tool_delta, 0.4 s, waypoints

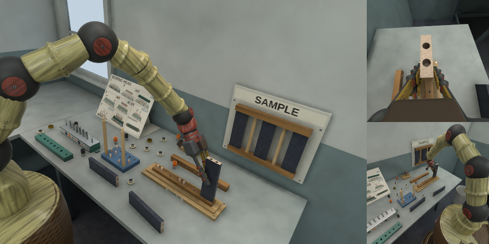R 161 662 753, 45 82 -36, -62 0 -79, 29. Base. Camera 812, 4 48 88, 100 -9 0

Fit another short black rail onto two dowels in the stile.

R487500484500500500506 B500500500
